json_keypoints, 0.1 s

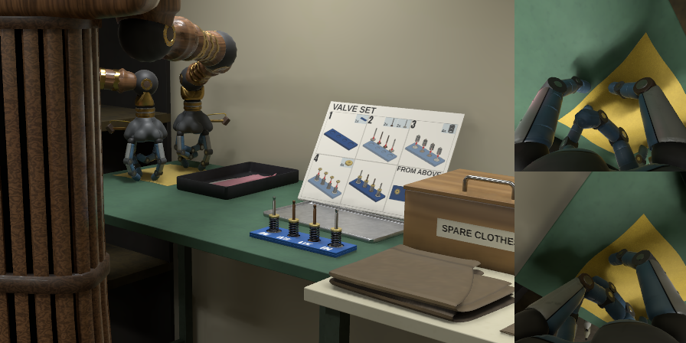R 898 -184 860, 0 0 -100, -82 57 0, 0, tips 0 35 115, 35 0 179, 0 -7 139, -35 0 179. L 728 -69 859, 0 0 -100, 57 82 0, 50, tips 0 35 179, 37 0 179, 0 -35 178, 26 0 114. Base. Camera -1744 -708 1377, 97 11 -20, 12 -99 0
{"right": {"points": [897.8, -183.7, 979.9, 906.4, -189.4, 859.9, 889.9, -178.1, 859.8], "thumb": [0.0, 35.1, 114.7], "index": [34.7, 0.3, 179.2], "middle": [-0.4, -7.3, 138.7], "ring": [-34.8, -0.2, 178.8]}, "left": {"points": [727.6, -68.8, 978.7, 747.7, -40.1, 858.7, 708.0, -97.4, 858.6], "thumb": [0.0, 34.5, 179.1], "index": [37.4, 0.0, 178.7], "middle": [-0.5, -34.9, 178.4], "ring": [25.9, -0.1, 113.6]}, "base": [0.0, 0.0, 0.000]}

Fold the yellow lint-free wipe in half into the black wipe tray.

{"right": {"thumb": [0.0, 34.2, 120.0], "index": [34.9, 0.3, 179.2], "middle": [-0.3, -13.0, 129.6], "ring": [-34.1, -0.2, 178.8]}, "left": {"points": [727.6, -68.8, 978.6, 747.7, -40.0, 858.6, 707.9, -97.5, 858.5], "thumb": [0.0, 34.7, 179.1], "index": [37.7, 0.0, 178.8], "middle": [-0.5, -35.0, 178.4], "ring": [25.6, -0.1, 113.7]}, "base": [0.1, 0.1, 0.000]}
